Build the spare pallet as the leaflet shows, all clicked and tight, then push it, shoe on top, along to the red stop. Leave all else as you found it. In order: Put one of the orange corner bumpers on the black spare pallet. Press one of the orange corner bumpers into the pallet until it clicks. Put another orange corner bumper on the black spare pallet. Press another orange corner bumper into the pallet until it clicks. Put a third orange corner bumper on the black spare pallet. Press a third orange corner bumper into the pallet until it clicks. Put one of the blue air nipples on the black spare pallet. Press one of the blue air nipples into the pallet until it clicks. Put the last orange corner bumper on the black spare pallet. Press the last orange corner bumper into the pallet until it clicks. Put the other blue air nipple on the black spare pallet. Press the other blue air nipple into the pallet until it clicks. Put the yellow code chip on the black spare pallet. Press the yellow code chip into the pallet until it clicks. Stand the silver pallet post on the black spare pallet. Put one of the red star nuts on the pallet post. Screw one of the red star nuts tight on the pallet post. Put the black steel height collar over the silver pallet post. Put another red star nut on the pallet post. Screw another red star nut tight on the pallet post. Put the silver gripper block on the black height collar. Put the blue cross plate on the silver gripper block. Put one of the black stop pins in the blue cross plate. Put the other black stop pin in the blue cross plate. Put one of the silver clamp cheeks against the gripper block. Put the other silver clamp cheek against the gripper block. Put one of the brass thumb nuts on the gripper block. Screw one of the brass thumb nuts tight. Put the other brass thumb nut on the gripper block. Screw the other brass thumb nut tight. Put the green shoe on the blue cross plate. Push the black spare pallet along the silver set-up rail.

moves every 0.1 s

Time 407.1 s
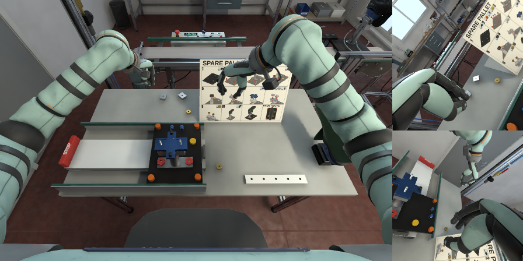C556 R524589347499600501414499552023t513522604i521557605m506557605e594583297 L458603378500600500474500403000t513465600i521461605m504460604e404578302 E500554

R516502503 L524485528501488500500t504476486i495512493m498513491
R504500500 L517495520501493500500t502485492i497506497m498508495
L507500509t501492496i500504498m498504498
L501499501t499500499i501501500m498501500
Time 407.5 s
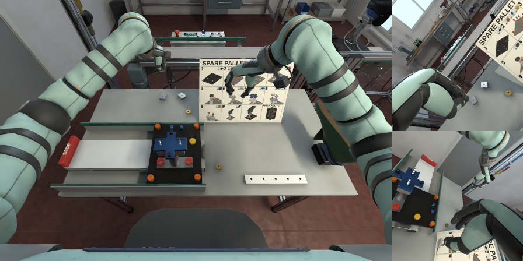C556 R528590348500600500414500551023t513522604i521557605m506557605e595583296 L466600387500600500487500401000t514462600i521462604m506461603e415574309 E500554

Lt498508502i500496502m499497502
hold
hold
Lt500497499i499503499m500502499
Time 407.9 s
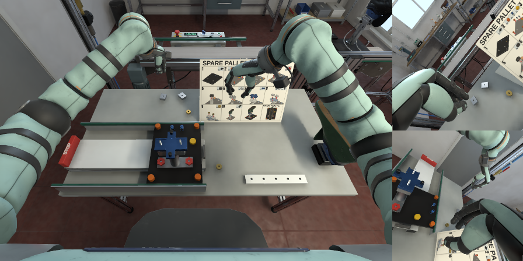C556 R528590348500600500414501551023t513522604i521557605m506557605e595583296 L466600387500600500486500401000t512469602i521458606m504458605e416574309 E500554

Lt502481492i496510495m499510494 B503503500
R500498499 Lt505470483i494516491m498516489 B512511500
Lt504475486i495512493m498513491 B524521499
R493500504500500500500 Lt503484492i498507497m497509495 B532529499
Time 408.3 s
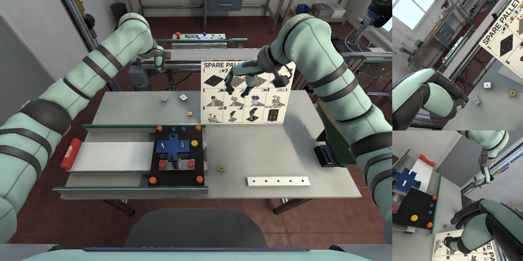C556 R527590349500600500414500551023t513522604i521557605m506557605e592583300 L465598389499600501486501401000t512463600i519463603m506461604e413574313 E500554

Lt502491496i500503499m498505497 B533530500
R495500504 Lt501499499i500499501m498501500 B528526500
Lt500507502i501495502m498498502 B518517499
Lt500507502
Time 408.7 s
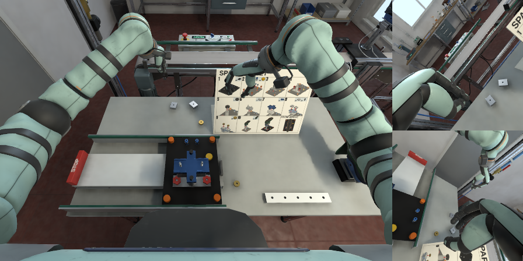C557 R529591346501600499414501551023t513522604i521557605m506557605e599583291 L467601386501600499486499401000t512464600i521460605m504460605e419574305 E500554

Li500498501m501498501
L508493491t501493497i498504498m500504497
Lt503478490i495511495m499511492
L494503506499499499500t505470483i494516492m498516489
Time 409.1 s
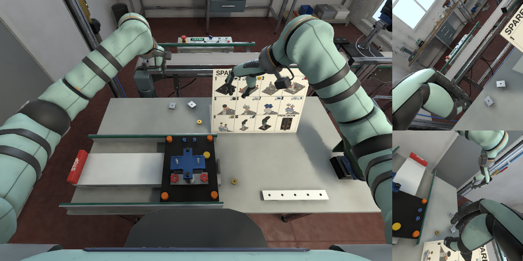C556 R527589348499600501414499551023t513522604i521557605m506557605e593583298 L465599388499600501486501401000t513464600i520461604m504461604e413574311 E500554

Lt503478489i496512494m498511493
Lt501486493i498509496m498506496
Lt500494497i500504498m498502499
L503496494t499502499i501500500m498498501
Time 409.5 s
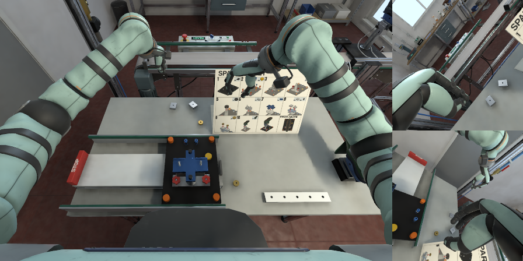C556 R528590347500600500414500551023t513522604i521557605m506557605e596583294 L466600387501600500487500401000t514463601i521462604m506462603e416574308 E500554

Lt498507501i500496501m498496502
L500499499i500497501
R499503501e504497502 L499503501e502504501
R498509501e509496502 L498508501t501492498i498504499m500504498e502511501
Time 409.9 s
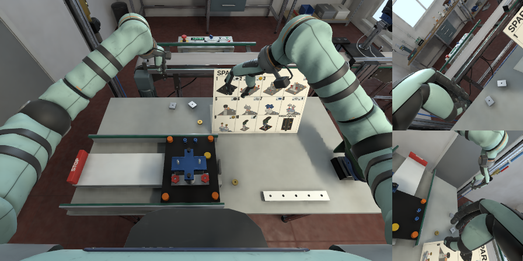C556 R528590348500600500414500551023t513522604i521557605m506557605e596582296 L466600388500600500487500401000t512469601i521458605m504458605e415574310 E500554

R499513500e510501503 L499513500t503478490i495512495m499512493e501517502
R500515499e509505504 L500516499t505470483i494517491m499516489e501521502
R500519498e509509503 L500520498500500500500t504476486i496514492m498513491e501524502
R500522498e508511502 L500523498t502483491i498510495m497508495e500525502
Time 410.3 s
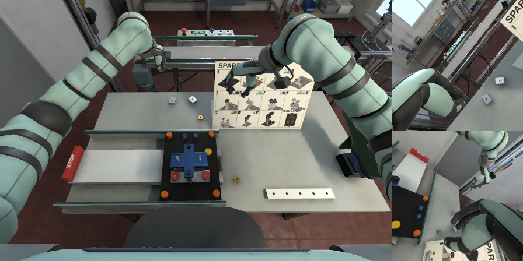C557 R528591346500600500414500551023t513522604i521557605m506557605e601576294 L466601385500600500487500401000t513463600i519461604m506462603e416576308 E500554

R500522499e506514503 L500522499t501491495i500505498m498504498e500525502
R499519499e504514504 L500519499t500498498i503503499m498501500e500523504
R499518499e504514504 L499518499t499505501i506498501m498496502e500522504
R500519499499500500500e504514504 L499518499t499508502i502498501e500523504
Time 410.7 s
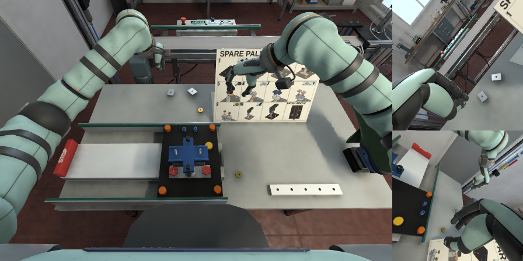C559 R528591343500600500414500551023t513522604i521557605m506557605e604573292 L466601383500600500487500401000t513464600i521459605m504461604e415577306 E500554

R500519499e504515504 L500519498e500523504
R500517499e503515505 L500518498t499504501e499522504
R499516499e503515505 L499517499t501490496i498506497m500505497e499521505
R499517499e504515505 L499517499499500500500t503476489i495513494m499512493e499521505
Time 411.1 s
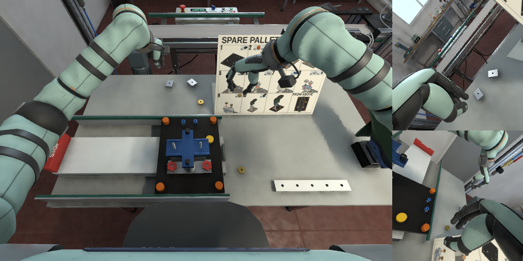C560 R528591339500600499414500551023t513522604i521557605m506557605e606570290 L466601379500600500487500401000t512469601i521459605m503459605e414578303 E500554

R500518499e504516505 L500518499t505470483i494516491m499515490e500523505
R500518499e504516505 L500518499t505474485i496512493e499524505
R500519499e504516505 L500518499t503481489i497507496m497509494e498524505
R500519499e504517505 L500519499t501488494i499503498m498506497e498524505
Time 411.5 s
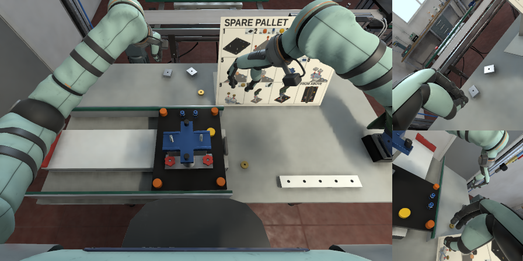C562 R528590335500600499414500551023t513522604i521557605m506557605e608566287 L466600374500600499487499401000t512463600i518463604m506461604e413578301 E500554

R499519499e503517506 L499519499t500496497i501501500m498502499e498524505
R499519499e503517506 L499519499t499504500i503498501m498498501e498524505
R500516498e503516506 L500517499t499508502i502496502m501497502e498523506
R500517498e504516506 L500517498t499507502e498523507
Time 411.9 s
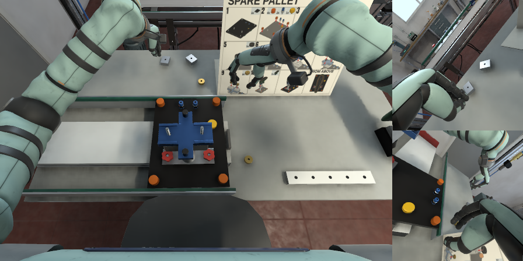C565 R528588329500600499414500551023t513522604i521557605m506557605e610563284 L466598369500600499487499401000t511465600i521460605m503459605e411579297 E500554

R500518499e504516507 L500518498e497524507
R499518499e504516507 L500518499t501492497i498505498m500505497e497524508
R499519499e504516507 L500517499t503478490i495512494m499512492e497524508
R500517499e504515507 L499516499t505470483i494516491m499516489e497523508
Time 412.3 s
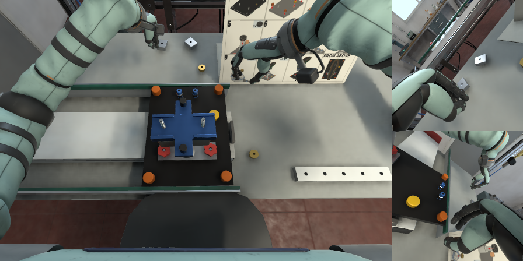C568 R528585323500600499414500551023t513522604i521557605m506557605e612558281 L466595362500600499487499401000t511464600i519462604m504461604e409578294 E500554

R500513498e504513507 L499513499501500500500t504477488i496512494m498512492e496521509
R500509498e504510507 L500508498t502484492i499507497m497508495e496517510
R499505498501500500500e502504505 L500504498t501492496i500503499m498505497e497509507
R499500498e501499502 L500499498t500500499i501499501m497501500
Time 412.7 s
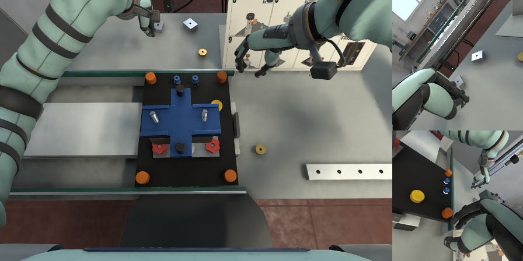C571 R528580317500600500414500551023t513522604i521557605m506557605e614551277 L466590356500600500487500401000t512463600i521463604m506460604e407575292 E500554

Re500498500 Lt499507502i501494502m498497502
Lm500497502
Li500497501
L499501500t501497499i499501500m500503499
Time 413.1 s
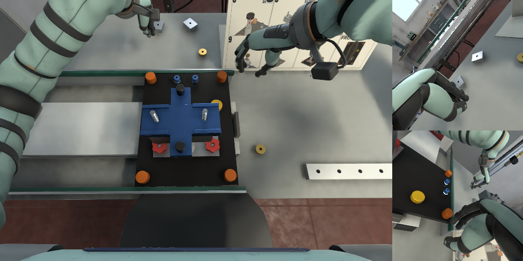C571 R528580317500600500414500551023t513522604i521557605m506557605e614550278 L466589356500600500487500401000t511469602i520460605m504458606e407575292 E500554

R498500502t500496500i499504500m500503500 Lt503481492i497508496m500510493
R492499513501501499500t500491500i499509500m500509500 Lt505470483i495514492m499516489
R485498526503502499500t500486500i500514500m500514500 Lt504475486i496512493m498513491
R478499539505503497500 Lt502484492i497507497m498508495
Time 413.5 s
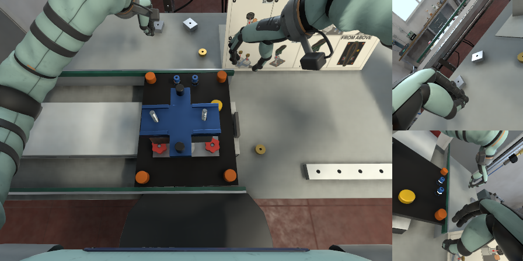C571 R524580323501600502415500552038t512514604i520565605m506565605e610552283 L466590356500600500487500401000t512463600i519463604m505461604e407575292 E500554

R473500549506505496500 Lt501492496i500503499m498504498
R470501552508507495500i500502500 Lt500499499i501500500m498500500
R469502552510508494500 L500499499t499507501i501496501m498497502
R469503552510509494500
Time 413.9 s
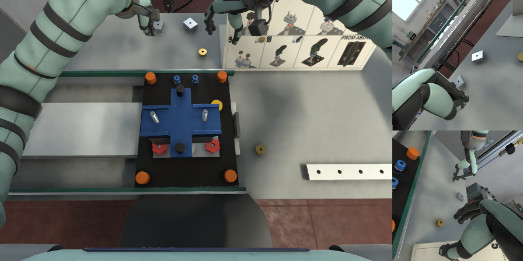C571 R512581346509599511420501560051t512507604i520572605m506572605e591553296 L466590356500600500487500401000t512465600i520462604m504460604e407575292 E500554

R470505552510509493500
R470509552510508492500 Lm501500500
R470513552510508493500 Lt502488496i499503499m500506496
R472519549509507494500 Lt504475488i497509495m499513491
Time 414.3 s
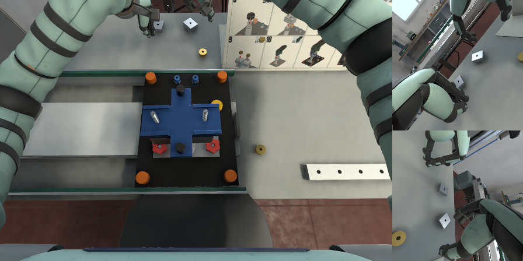C571 R499585371522595520429502570052t513507604i520572605m506572605e567553304 L466590356500600500487500401000t512468601i520462604m504459605e407575292 E500554

R476525543508506494500 Lt505470483i495512493m499515489
R483528529507504496500 Lt503480489i498510494m499510493
R491526515505502497500 Lt502487494i503508497m499506497
R498515505 Lt501496497i502503499m499502499
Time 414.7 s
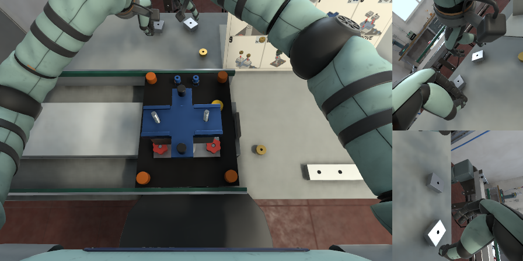C571 R492597385530592525433501575052t513507604i520572605m506572605e547555304 L466590356500600500487500401000t512463600i518461604m505461603e408575292 E500554

R501504500 Lt500504501i503498501m499498502
Lt499507502i501496502m499497502
hold
Li500499500
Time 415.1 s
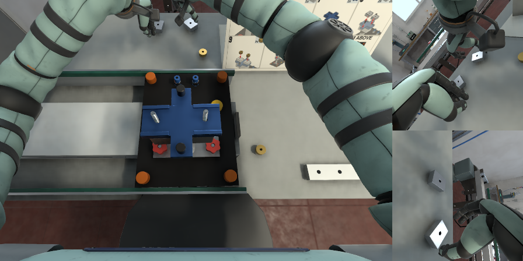C571 R492598385531591526433501575052t513507604i520572605m506572605e546556304 L466590356500600500487500401000t512468601i521458606m504459605e407575292 E500554

Lt501489496i498506498m500506497
R502504498501501500500 Lt504475488i496512494m499513492
R503512497501502500500 Lt505470483i495514492m499515489
R503516497501502501500 Lt503480489i497510494m499510492
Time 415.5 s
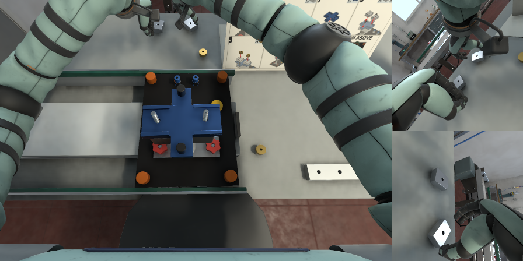C571 R492600385531591527434500575052t513507604i520572605m506572605e546557304 L466590356500600500487500401000t512464600i518461604m505461604e407575292 E500554

R502516498 Lt502488494i501507497m499506496
R501512498500500500500 Lt501496498i501502500m498502499
R501504498 Lt499504500i501497501m499499501
Lt498508502i500496502m499497502
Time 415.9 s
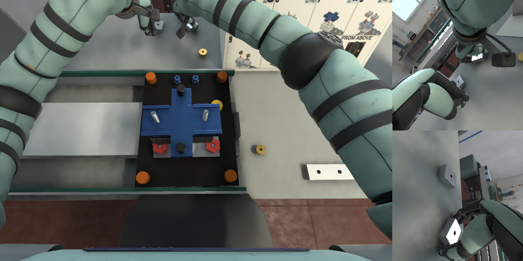C571 R492606385530591527435499576052t513507604i520571605m506572605e546560303 L466590356500600500487500401000t513463600i521461604m504461604e407575292 E500554

Lt499507502
Rt500506500i501495500m500495500 Li500499501m500499501
Lt501489496i498507497m500506496
Rt500506500i501495500 Lt504475488i495514493m499513491
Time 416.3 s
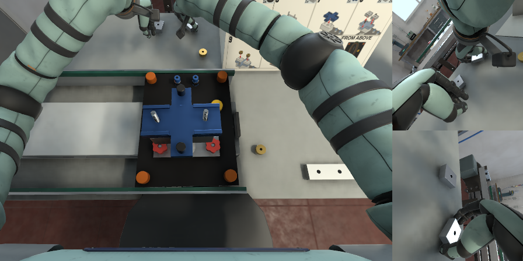C571 R492606385530591527435499576046t513511604i520571605m506568605e546560303 L466590356500600500487500401000t511468601i520460605m504460605e407575292 E500554

Rt500505500i500494500m500495500 Lt505470483i495516491m499515489
Rm500495500 Lt504480489i497509495m499510493
Rt500504500i500498500 Lt502488494i499505498m499507496
Rt500499500m499500500 Lt501495498i501501500m498503499
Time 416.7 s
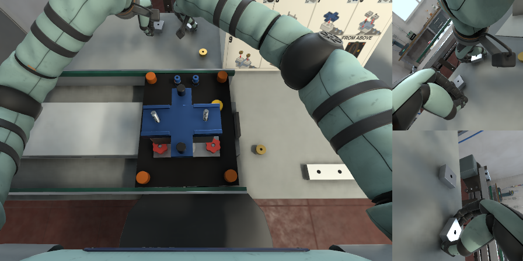C571 R492606385530591527435499576040t513514604i519570605m506564605e546560303 L466590356500600500487500401000t512463600i518461604m505461603e407575292 E500554

Rt500506499i500496500m500498499 Lt499503501i502498501m499499501
Rt501512498i500493500m500495499 Lt499507502i501496501m500497502
Rt501516497i500491500m500492498
hold
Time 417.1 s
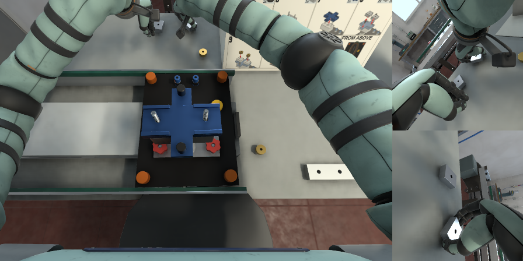C571 R492606385530591527435499576036t513518604i519568605m506565605e546560303 L466590356500600500487500401000t511468601i520460605m504459605e407575292 E500554

Rt500513497i500491499m499489497 Lt500496499i500501500m500503499
Rt500513497 Lt503481492i498507497m499510494
Rm500488497 Lt505470483i496513492m498515489
Lt504475486i496512494m497513491
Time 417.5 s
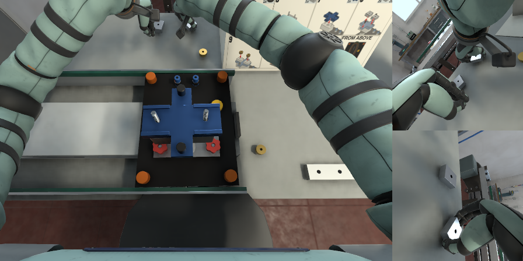C571 R492606385530591527435499576035t513518604i519566605m505565605e546560303 L466590356500600500487500401000t512464600i520463604m506461604e407575292 E500554

R503495498 Lt503484491i497506496m497508494
R503485498 Lt502492496i500503499m497505498
R502471499t499512498i501496500m500491498 Lt502500499i502500500m497501500
R501461498t499510498i501498500m500493498 Lt500507502i503496502m498498502
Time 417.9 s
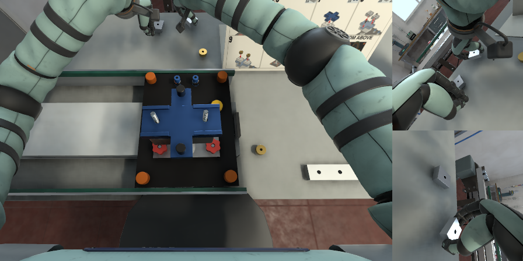C571 R493602385531591527435499576035t513517604i519565605m506564605e547557304 L466590356500600500487500401000t512463600i519461604m504460604e407575292 E500554

R500456498 Lm501497501
R501454498i500498500 Li501497501m501498501
R501453498 Lt501497499i499502499m500502498
R501453498e494473503 Lt503481492i496510496m499510494
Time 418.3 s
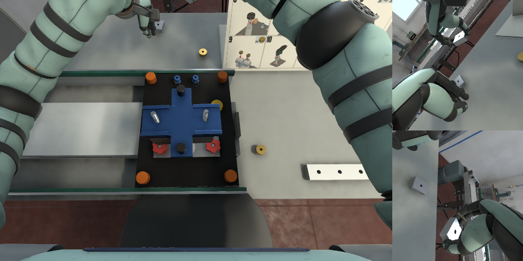C571 R492581385531591527435499576035t513516604i520565605m506564605e548548305 L466590356500600500487500401000t512469602i521459605m504458605e407575292 E500554

R501453498 L501500507t503485494i497506497m500506495
R501453498 L501502522t500504501i501492502m500489501
R501458499 L501505538t499524503i502474503m500474503
R501467499 L500509552t500530503i502466502m500469503
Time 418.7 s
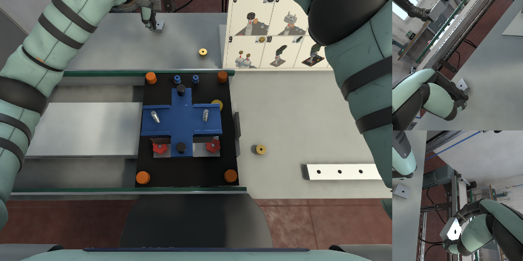C571 R493561385531591527435499576035t512516604i520565605m506564605e545537306 L466592366500600499487499401004t512469602i521455606m505451605e412573295 E500554

R501478498 L500512551i501473500m500477501
R501490498t500510498 L501514538i499485498m499488499
R501496498 L501511522t500505500i499494498
L500504508i499498499
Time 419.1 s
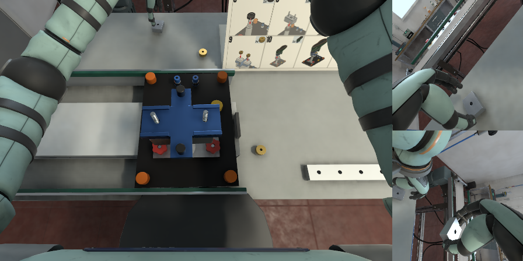C571 R492556385531591527435500576035t513516604i520565605m506564605e544534305 L466598384500600498487498401053t513493604i521428607m505428606e423569300 E500554

R501498497
hold
Lt500499501m501501500
L500503498501501500500
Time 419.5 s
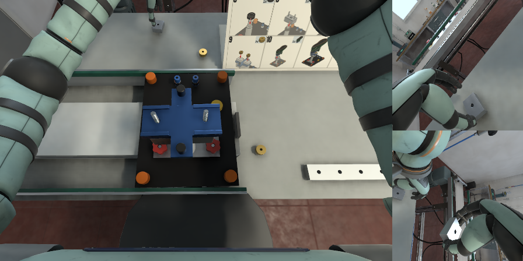C571 R492556385531591527435499576035t513516604i520565605m506564605e544534305 L466598384500600500487500401054t512494604i521428606m505427606e423569300 E500554

L500512497501502500500
L501516497
L501516497500501501500
Rt501510498 L500511498
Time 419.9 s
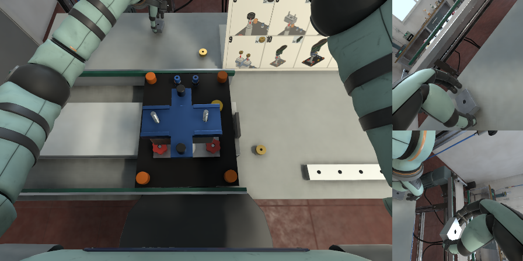C571 R492556385531591527435500576035t513516604i520565605m506564605e544534305 L466605384500600500485500401053t512493605i521428606m506428606e423572298 E500554

hold
hold
Lt500498500m500503500
Lt500496500i499503500m500506500
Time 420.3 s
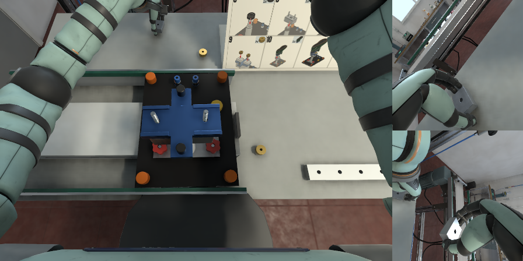C571 R492556385531591527435499576035t513516604i520565605m506564605e544534305 L466606384499600500485500401053t512493605i521428606m506428606e423573298 E500554

hold
Lt500496500m500506500
Lt500496500i500503500m500506500
Lt500496500i500504500m500506500
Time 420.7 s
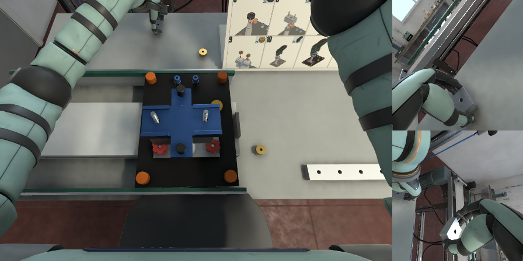C571 R492556385531591527435500576035t513516604i520565605m506564605e544534305 L466606384499600500485500401043t513488605i520431606m506436606e423573298 E500554

Lt500496500m500506500
Lt500501499i500505499m500501499
Lt500501500i500506500
Li500506500
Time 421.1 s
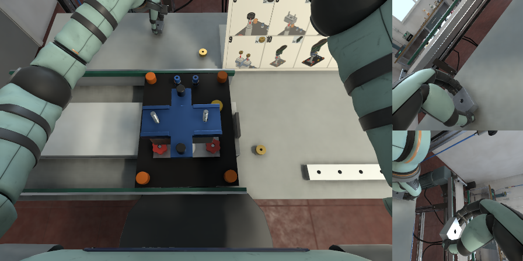C571 R492556385531591527435499576035t513516604i520565605m506564605e544534305 L466606384499600500485500401039t513489604i520437605m506438606e423573298 E500554

Li500505500
Lt500498500i500501500
Lt501491499i500503499m499503499
Lt501485498i499506499m499506499
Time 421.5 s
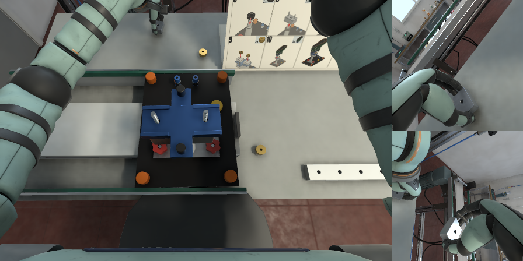C571 R492556385531591527435499576035t513516604i520565605m506564605e544534305 L466606384499600500485500401037t513488605i520439606m505439605e423573298 E500554

Lt501482497i499509498m499508498
hold
Lt501482497i499510498m500509498
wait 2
R502483497 L501486498500501500500
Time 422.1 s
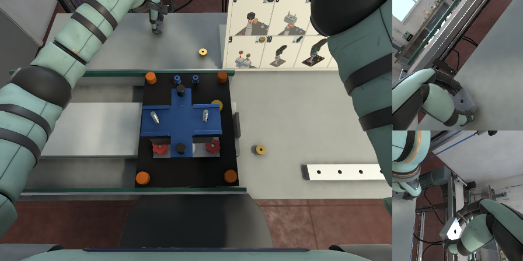C571 R493555385531591527435500576035t513516604i520565605m506564605e544534305 L466606384499600500484500401035t512487605i520440606m505440605e423573298 E500554

R505468495500499500500 L501473495500502500500
R512459490500498500500 L501465484500506500500
R520456485500498500500 L501461473500511500500
R529461479500498500500t500511498i499496499m499492498 L501462465500515500500
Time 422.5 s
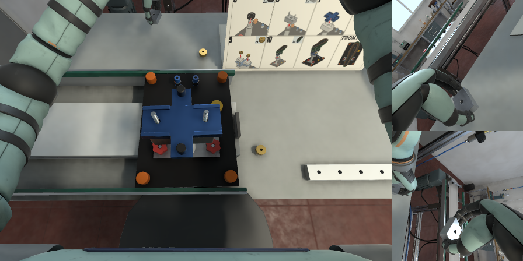C571 R499538381530591528433499574035t513516604i520565605m506564605e548526304 L466591376500600501472501404035t512487605i520440606m505440605e417570298 E500554

R536470475500497500500t500513498m499491498e542493500 L502467459500518500500e474495493
R541481472500497500500t500515497i499495499 L502472456499520500500
R544489470499497500500m500490498 L502475454498521500500
R544496470499496500500 L501476453499521500500
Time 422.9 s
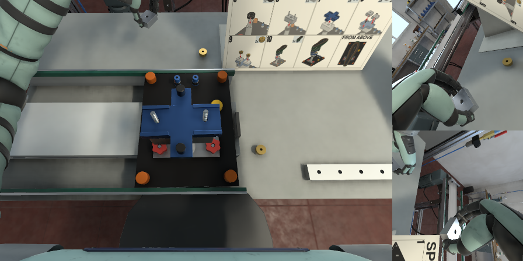C571 R516530369528591531429498571035t513517604i519565605m506564605e570526303 L467579356500600502445501417035t512487605i520440606m505440605e405568293 E500554

R544501470498496500500 L501478452499521500500
R544505470498497500500 L501481451498521500500
R544509470499497500500 L502482450498520500500e484496490
R543513470499496500500 L502485450498518500500
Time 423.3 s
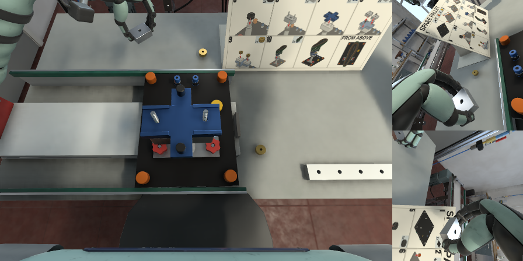C571 R536534356526591532425498566035t513517604i519565605m506564605e592531296 L467572335500600502422501437035t512487605i520440606m505440605e395566289 E500554

R543515470498496500500 L502488451498516500500
R542517471498496500500 L501495458499512500500
R541519472498496500500 L500501469499508499500
R540521473498496499500e535515463 L500501483
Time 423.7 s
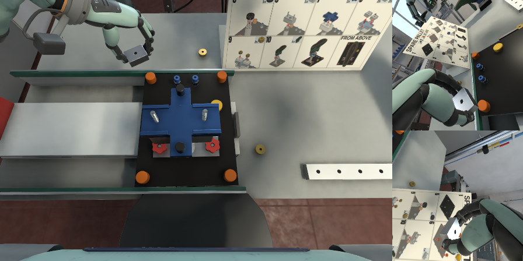C571 R554542344524591533421499561035t513517604i519565605m506564605e612536281 L467571319501600502414502450035t512487605i520440606m505440605e389565284 E500554

R539522473499496499500e532514459
R539525474499496500500
R539526473499496500500
R537528473499496500500
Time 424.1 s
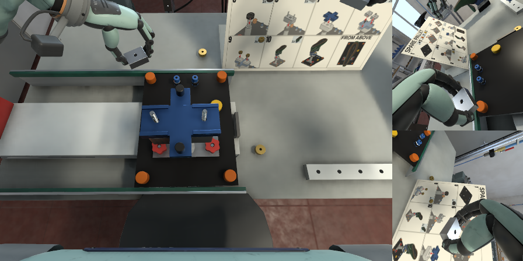C571 R571554332522591535417498556035t513517604i519565605m506564605e626540259 L467570319501600501413501450035t512487605i520440606m505440605e388565284 E500554

R535530475499497500500e516505451
R533533476498497500500e511523460
R532536477499497499500e506540468
R530538479499498499500 L500499499500500501500
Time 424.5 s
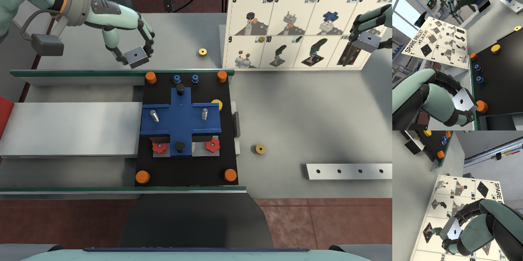C571 R585569323520591536414499552035t513517604i519565605m506564605e631550239 L467570319501600501413501450035t512487605i520440606m505440605e388564284 E500554

R525540482499498499500 L500499499
R517537487
R509530492
R503517496499500500500
